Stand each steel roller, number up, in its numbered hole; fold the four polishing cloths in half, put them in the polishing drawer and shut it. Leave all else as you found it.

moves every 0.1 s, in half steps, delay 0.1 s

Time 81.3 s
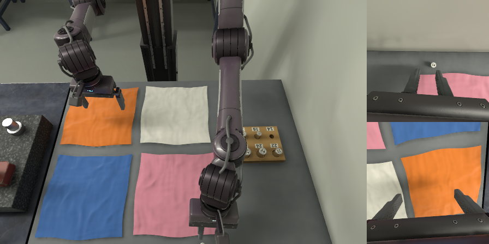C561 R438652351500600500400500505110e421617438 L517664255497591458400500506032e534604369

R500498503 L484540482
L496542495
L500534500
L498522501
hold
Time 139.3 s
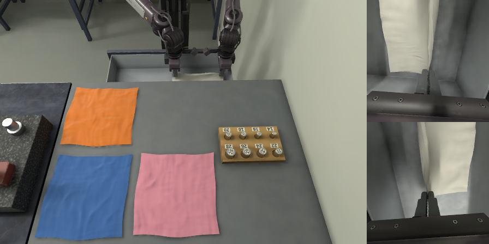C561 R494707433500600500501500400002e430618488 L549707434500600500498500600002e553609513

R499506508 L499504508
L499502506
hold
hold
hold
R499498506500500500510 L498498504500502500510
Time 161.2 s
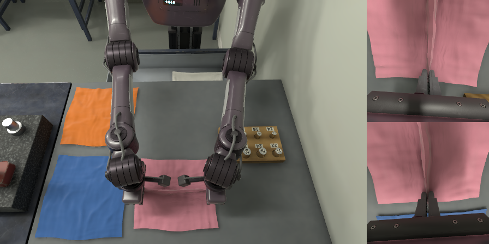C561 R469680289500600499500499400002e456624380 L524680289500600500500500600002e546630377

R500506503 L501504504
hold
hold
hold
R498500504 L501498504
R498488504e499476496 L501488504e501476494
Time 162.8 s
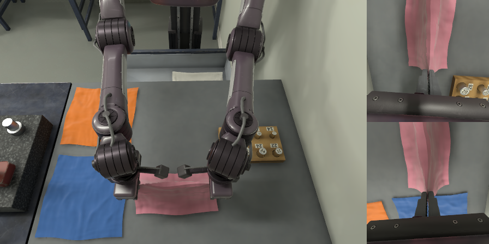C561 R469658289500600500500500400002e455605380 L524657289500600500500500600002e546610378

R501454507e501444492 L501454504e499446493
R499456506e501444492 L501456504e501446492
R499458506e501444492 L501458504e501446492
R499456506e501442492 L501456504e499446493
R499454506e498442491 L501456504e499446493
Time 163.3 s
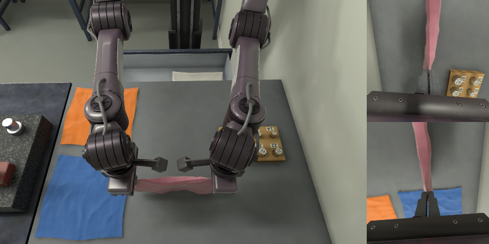C561 R469646289500600500500500400002e456593380 L524646289500600500500500600002e546598378

R499456506e498442491 L501456504e499446493
R499462506e501442492 L501460504e501446492
R499470506e501444492 L499470506e501448492
R499482506e500460490 L501484504e501464492
hold
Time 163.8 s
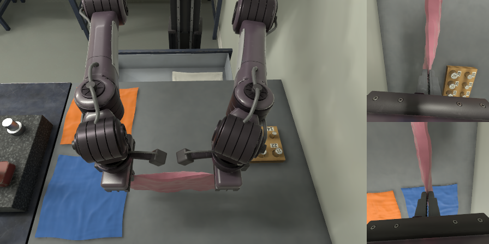C561 R469636289500600500500500400002e456581380 L524636289500600500500500600002e546586378

hold
hold
hold
hold
L499496506
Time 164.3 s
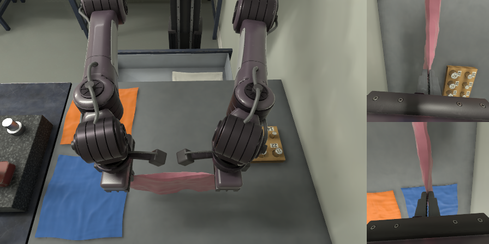C561 R469636289500600500500500400002e456580380 L524636289500600500500500600002e546586378

B498499500
B490495500
B477490500
B463484500
B454479500
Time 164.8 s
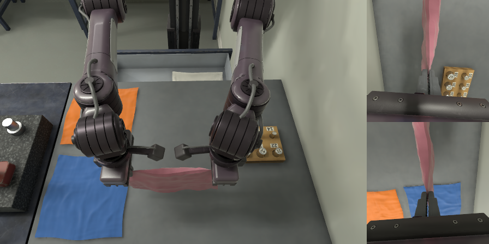C561 R467637294500600500500500400002e454581385 L522637294500600501500499600002e544586383

B450477500
R495494514500500500500 B451478500
L502502499 B458481500
B469486500
B483493500
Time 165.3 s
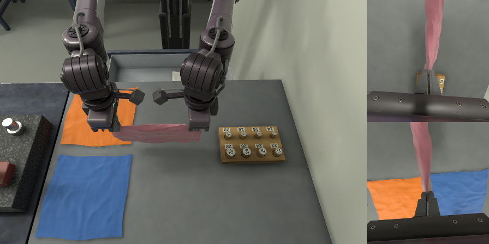C561 R455635324500600499500499400002e444581412 L510635324500600499500501600002e534586409

R505502491
hold
hold
hold
hold
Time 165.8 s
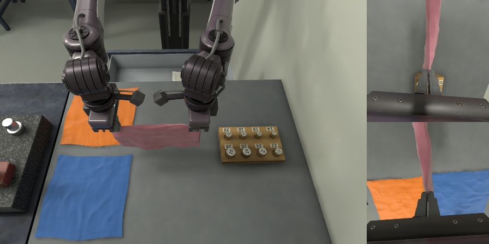C561 R456637323500600500500500400002e442579415 L511637323500600501500499600002e532585413

hold
R497496510
hold
hold
hold
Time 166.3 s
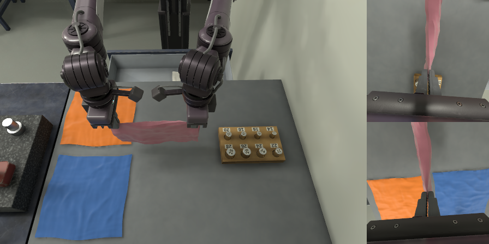C561 R455636325500600500500500400002e442580416 L510636325500600500500500600002e532586414

hold
hold
hold
R501498514 L503498513
R507502522 L509502521
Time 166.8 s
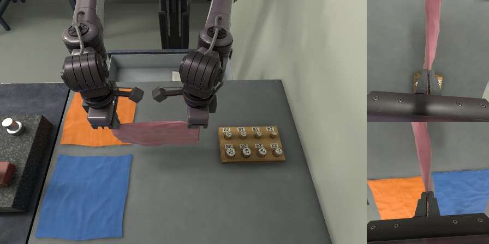C561 R455636325500600500500500400002e442580416 L510636325500600500500500600002e532586414

R512504531 L513504530
R516504540 L517504538
R521506550 L521506547
R523506556 L526506556
R527508560 L528508562
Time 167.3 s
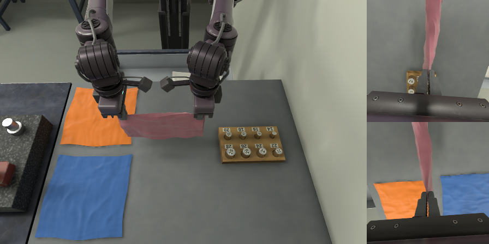C561 R460638335500600500500500400002e443591423 L515637335500600500500500600002e534596421

R528510562 L529510563
R528512565 L529512563
R528512565e499534541 L529512563
R528510565 L529510563
R527510563 L528510565
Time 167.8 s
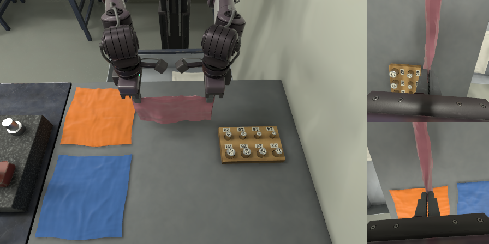C561 R467640350500600500500500400002e445604437 L522640350500600500500500600002e535608437

R528510562 L528510565
R529510563500498500500 L529510563
R528510565 L529510563
R528512565 L529512563
R528510562 L529512563
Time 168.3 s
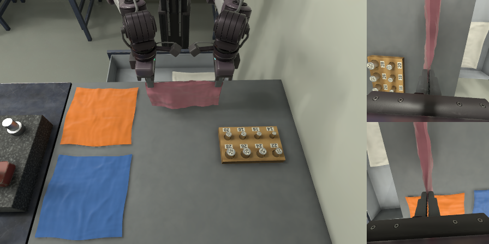C561 R477644369500600499501499400002e444611450 L532644369500600500500500600002e536615453

R528510562 L529510563
R527510563 L529510563502498499500
R528510565 L529510563
R529510563 L529510563500500500500
R527512563 L529512563
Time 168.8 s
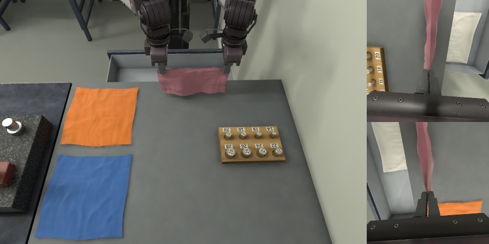C561 R485647386500600499501499400002e442616462 L540647386500600500499500600002e535618470

R524514563 L527514563e503498559
R524516563 L524516563e514496563
R521520562 L522520564e511492565
R517526560 L518524562e511488565
R512538554 L514536553e514486560
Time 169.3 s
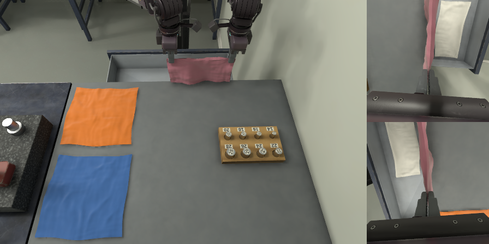C561 R492651401500600499501499400002e438618471 L547651402500600500499500600002e536617489

R509548544 L511548543e514488550
R504558525 L505560526
R502566509 L501566512
R500566503 L500564503
R498558501500498500500 L500558503
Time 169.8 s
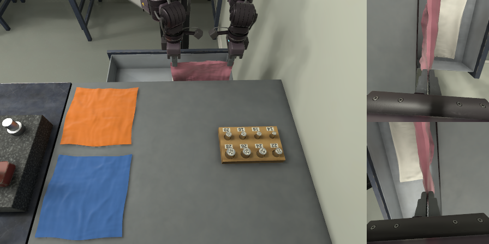C561 R494666411500600500501500400002e434619478 L549666411500600500499500600002e539614500

R498548501 L500548503
R497540502500500500500 L500540503
R497530502 L498528501
R498520501 L498518501
L500510503
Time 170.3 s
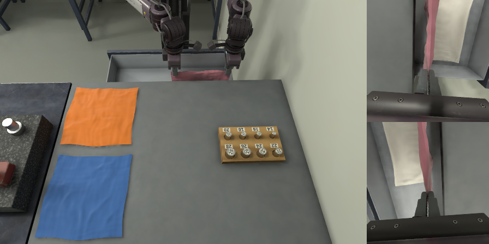C561 R494680411500600500501500400002e435619479 L549679411500600500499500600002e543614501

hold
R498498504
R498500504
L498498501
hold
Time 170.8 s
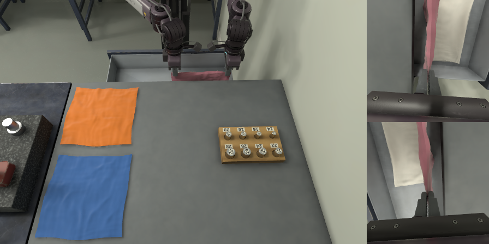C561 R494680411500600500501500400002e435619479 L549680412500600500499500600002e544614501

R497498500 L499498498
R496500498
hold
L498500501
hold
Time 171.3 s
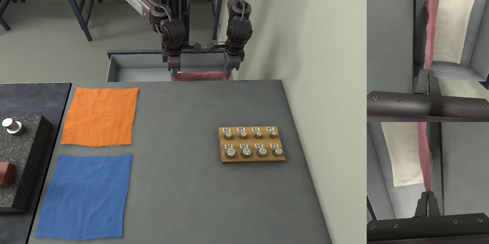C561 R494681410500600500501500400002e435619479 L549680411500600500499500600002e544614500

hold
hold
hold
hold
hold
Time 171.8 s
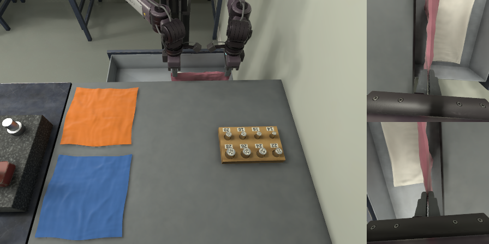C561 R494681410500600500501500400002e435619479 L549681411500600500499500600002e544614500

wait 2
R498502504 L498500504
R498506507 L498504507
R497510510 L499510508
R498512514 L500514513
R498514517 L500514516
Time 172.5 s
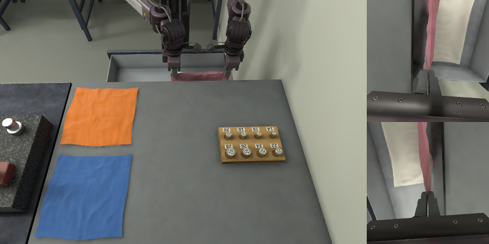C561 R494682411500600500501500400002e435619480 L549682412500600500499500600002e545614501

R498516520 L498516520
R497516522500502500500 L499518524
R499516524 L500516526
R498516527 L499516528
R498518527 L500516526
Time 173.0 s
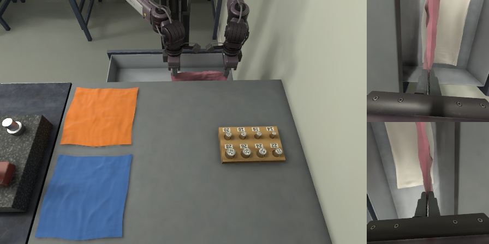C561 R494687417500600500500500400002e433619482 L549687417500600500499500600002e546613505

R499518524 L500518526
R499520524 L499520524
R499522524 L499522524
R497522525 L499520521
R497520522 L497520522
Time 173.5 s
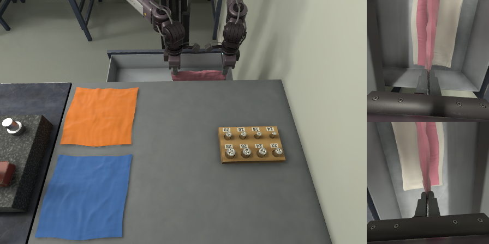C561 R494692423500600500500500400002e431619485 L549692424500600500499500600002e549610510

R497520522 L499520524
R499520524 L500520523
R499522524 L500522523
R497522522 L499522524
R497520522 L499520521
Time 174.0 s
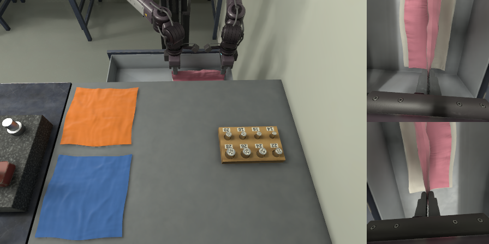C561 R494699429500600500500500400002e430619488 L549699430500600500499500600002e551609513

R499518521 L499518521
R498518520 L499516521
R498516517 L499514518
R498512514 L500512516
R499508511 L500510510
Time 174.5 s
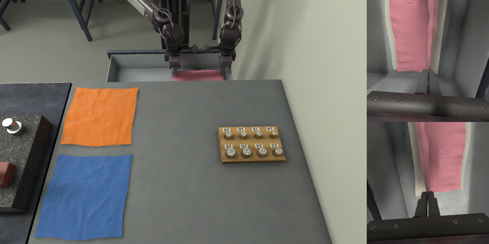C561 R494704434500600500500500400002e429618489 L549704435500600500499500600002e553607515

R499506508 L499506506
R499504506 L498502504
hold
hold
hold
R499498506500500500510 L501498507499498498510
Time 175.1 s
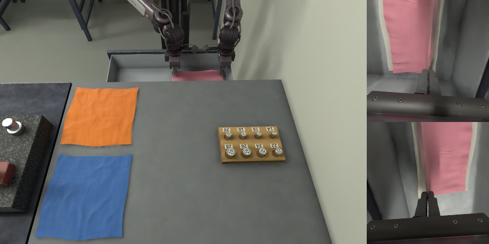C561 R494706436500600500500500400002e429618490 L549706436500600500499500600002e554607515

R499498511500498500519 L501498512499498498519
R498498517 L500498516
R498498517498500501528 L500498516500500500528e496492511
R498498514 L498498514e496492511
R499498511 L497498512e499494508
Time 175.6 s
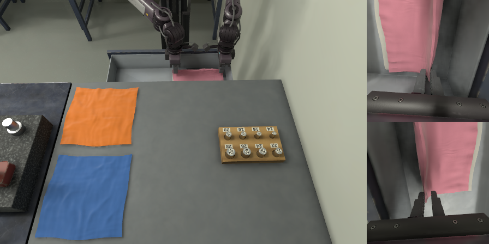C561 R494705439500600500501500400021e427618491 L549705439500600500498500600016e554605517

L499498508e502496506
R500498503 Le501498502
hold
hold
R500492500 L498492501
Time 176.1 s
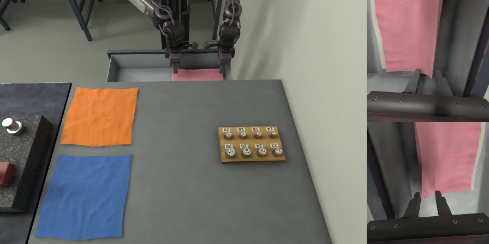C561 R494705440499600500501500400030e427618491 L549705441500600500498500600030e554604518

R498484501 L498484501
R498476501 L498476501
R498468501502500499503 L498468501500502500503
R497460500502500499503 L497458500
R498454497500500500505 L498452497500500500505
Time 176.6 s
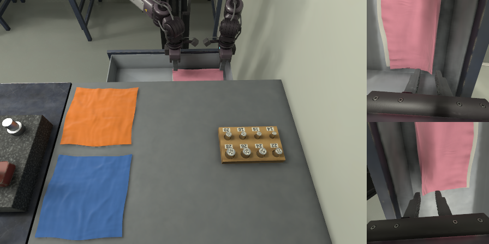C561 R494699440500600500501500400030e425618492 L549699441500600500499500600030e554603520

R496450488 L494450489
R494448479500500500504 L494448482500500500504
R493450475 L495450474
R492452471500500500504 L494452469500500500504
R493452468 L491452469
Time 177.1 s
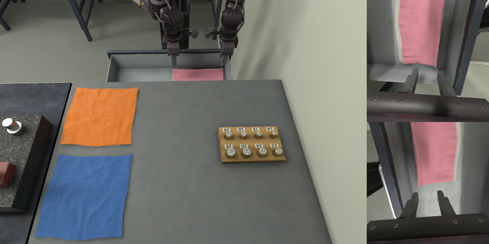C561 R493685435500600500501500400044e423617491 L548685435500600500499500600044e550602521

R494452469500500500503 L491452469500500500503
R493456472 L492456471
R493460475 L493460475
R493464478 L494464479
R495470481500500500504 L494470482500500500503
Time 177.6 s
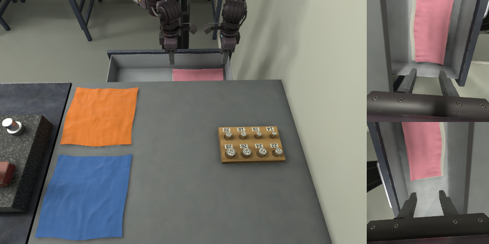C561 R491673426500600500501500400046e424618488 L546673427500600500499500600046e545606517

R496478488 L496478488
R498484494 L498484491
R498492497
L498498501
R500500503
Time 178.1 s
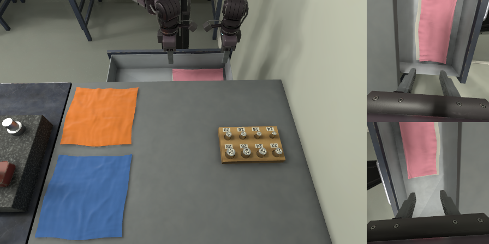C561 R490668423500600500501500400050e426618487 L545669424500600500499500600049e542608514

hold
hold
hold
B500497500
B500487500
B500474500
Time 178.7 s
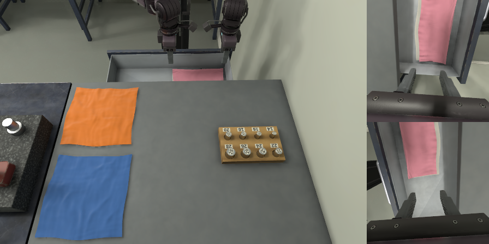C561 R490669423500600500501500400050e425618487 L544669424500600500499500600049e542608514

L490496503499500498500 B500462500
B500452500
B500446500
B500444500
B500447500
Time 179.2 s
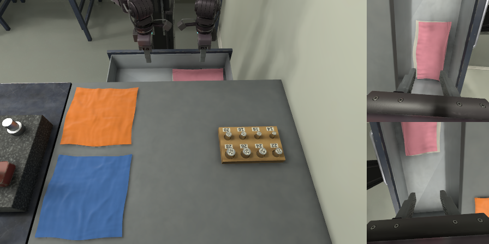C561 R464669425500600500501500400050e403618489 L519668426500600500499500600049e522607515

B500452500
B500461500
B500472500
B500484500
hold
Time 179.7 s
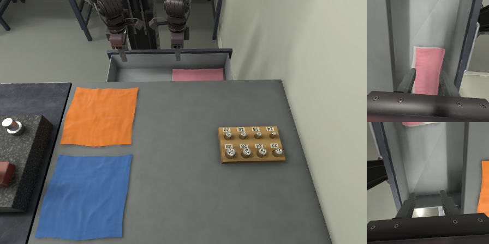C561 R442669426501600500501500400050e379618489 L496668427501600500499500600049e496608517

hold
hold
hold
hold
hold
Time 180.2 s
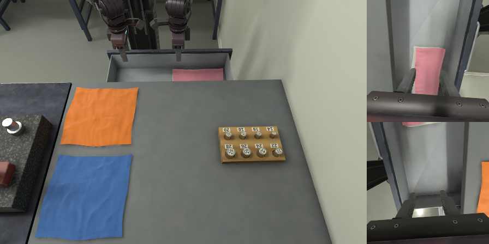C561 R443669426500600500501500400050e378618489 L498669427500600500499500600049e495608517

R496498501 B500500500
R497496490497504500500
R493492468493512501500
R481486444490522500500
R471480421487534500500
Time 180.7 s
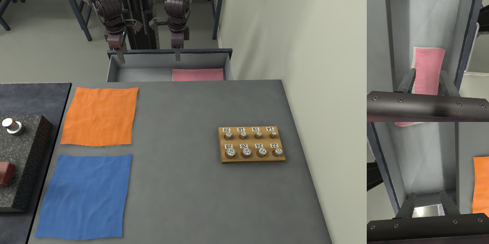C561 R441667421500600497494497400050e378618488 L497669427500600500499500600049e495608517

R465478413484544500500
R461480418486552498500
R462484428490556497500
R463488437492560496500e509500475
R461494444495564497500e510498480
